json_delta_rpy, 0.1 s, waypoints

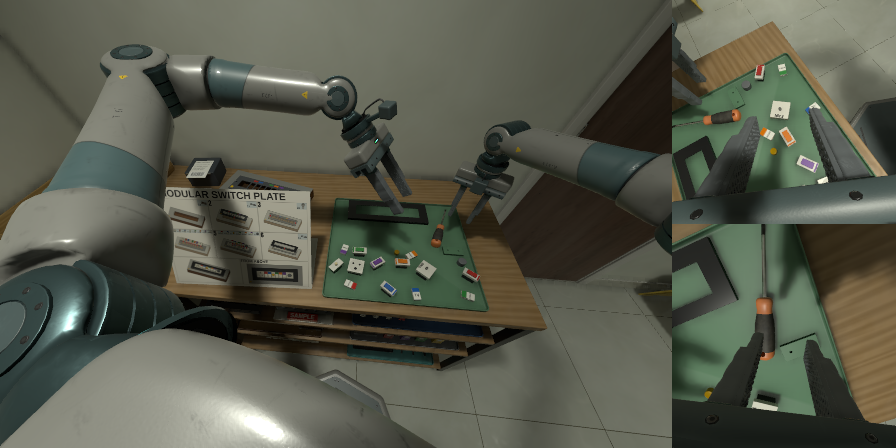R 738 -92 130, -2 0 -100, -15 -99 1, 46. L 545 78 290, 0 -65 -76, -100 2 -2, 56. Base. Head 27 50. Camera 126 36 671, 57 29 -77, 45 -89 0

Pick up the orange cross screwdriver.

{"right": {"position": {"x": 25.1, "y": 29.6, "z": -58.5}, "rotation": {"roll": -0.3, "pitch": -0.5, "yaw": 8.0}}, "left": {"position": {"x": -1.6, "y": -6.2, "z": 2.5}, "rotation": {"roll": -0.7, "pitch": 0.6, "yaw": 0.5}}, "base": {"forward": 0.1, "left": 0.4, "turn_left": 0.0}, "head": {"pan": -0.7, "tilt": -0.3}}
